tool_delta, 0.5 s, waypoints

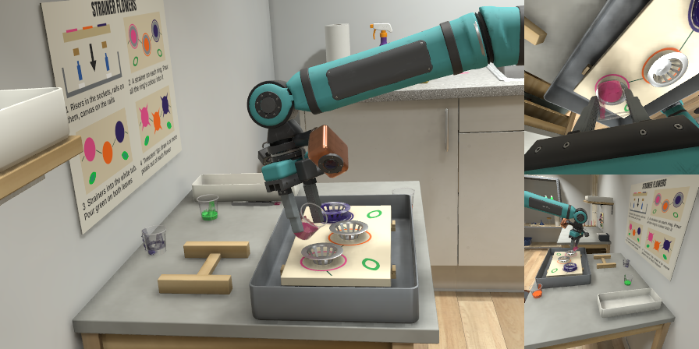R 48 425 1092, 20 96 -19, 70 0 71, 46. Camera 550, -2 29 96, 100 8 0

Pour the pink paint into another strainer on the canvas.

R498500510500554500498
